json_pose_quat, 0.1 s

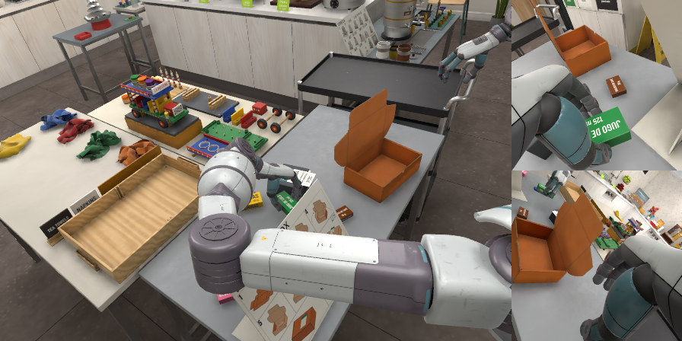R 907 -279 307, 17 16 -97, 16 97 19, 62, tips 21 17 153, 30 99 154, 6 99 154. L 659 440 118, -24 -9 -97, -37 93 0, 44, tips 22 -25 153, 30 -89 154, 6 -90 154. Base. Camera -158 608 959, 77 -7 -64, -19 -98 -11
{"right": {"position": [0.907, -0.279, 0.307], "rotation": [0.076, 0.088, 0.989, 0.089], "gripper": 0.062, "thumb": [0.021, 0.017, 0.153], "index": [0.030, 0.099, 0.154], "middle": [0.006, 0.099, 0.154]}, "left": {"position": [0.659, 0.440, 0.118], "rotation": [0.125, 0.186, -0.974, 0.022], "gripper": 0.044, "thumb": [0.022, -0.025, 0.153], "index": [0.030, -0.089, 0.154], "middle": [0.006, -0.090, 0.154]}, "base": [0.000, 0.000, 0.000]}

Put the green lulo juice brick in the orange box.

{"right": {"position": [0.906, -0.279, 0.306], "thumb": [0.021, 0.016, 0.153], "middle": [0.006, 0.100, 0.154]}, "left": {"position": [0.666, 0.391, 0.140], "rotation": [0.123, 0.266, -0.956, 0.032], "gripper": 0.029, "thumb": [0.023, -0.034, 0.152], "index": [0.030, -0.082, 0.153], "middle": [0.006, -0.087, 0.154]}}
